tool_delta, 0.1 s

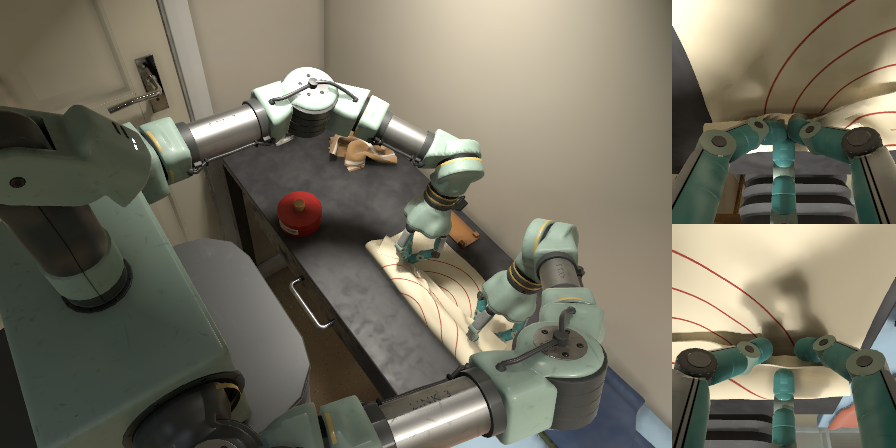R 287 860 402, -24 96 -16, 9 -15 -99, 21, tips 0 -19 146, 16 9 146, -16 9 146. L 160 842 561, -26 95 -17, 88 16 -45, 0, tips 0 12 145, 6 -3 144, -5 -3 144. Base. Camera 1732, 1 80 60, 100 -2 0

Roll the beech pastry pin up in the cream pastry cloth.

R500500500500500500503t500498500i502501500m497501501 L500500500t500491496i490505495m511506493 B500500500
